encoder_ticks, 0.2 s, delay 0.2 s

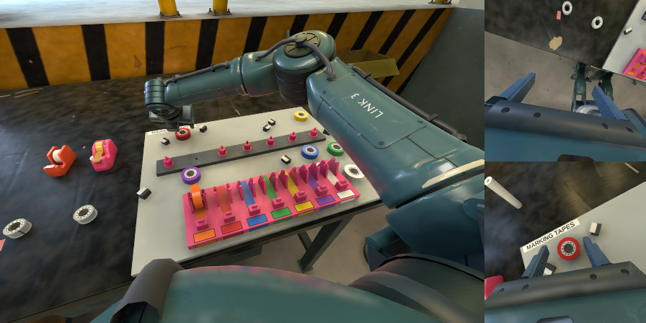R joints 101 4 -116 66 68 -61 -87, 668 -34 70, 64 -12 -75, -30 -95 -10, 67. L joints 11 127 20 113 -43 101 -150, 289 337 312, 0 0 -100, 0 -100 0, 110. Torso joints 262. Base. Head -22 45. Camera 105 -30 413, 66 -26 -70, -37 -93 0
3203,2099,725,2801,2825,1349,1064,67,2178,3494,2273,3331,1559,3194,345,110,262,0,0,2048,1800,2555

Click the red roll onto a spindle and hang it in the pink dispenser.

3205,2065,677,2786,2795,1347,1045,67,2178,3494,2273,3330,1559,3195,345,110,262,0,0,2048,1800,2555
